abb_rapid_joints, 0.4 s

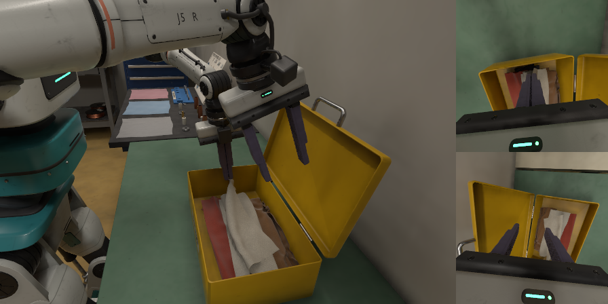R joints 119 50 -110 90 95 -75 -54, 588 -299 270, 38 1 -93, -93 -3 -38, 65. L joints 98 -5 -109 63 99 -73 -22, 535 -62 106, 14 0 -99, 99 3 14, 1. Torso joints 365. Base. Camera 398 -687 511, 19 87 -46, 98 -20 3
T_ROB_R: MoveAbsJ [118.9,50.1,-109.7,89.7,95.2,-75.0,-53.6], vmax, fine, tool0;
T_ROB_R: g_MoveTo 64.5;
T_ROB_L: MoveAbsJ [97.9,-5.2,-108.8,62.7,98.7,-73.3,-21.5], vmax, fine, tool0;
T_ROB_L: g_MoveTo 1.3;
Set_torso [365.3];
Set_base [0.0,0.0,0.0];

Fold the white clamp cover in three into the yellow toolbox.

T_ROB_L: g_MoveTo 1.5;
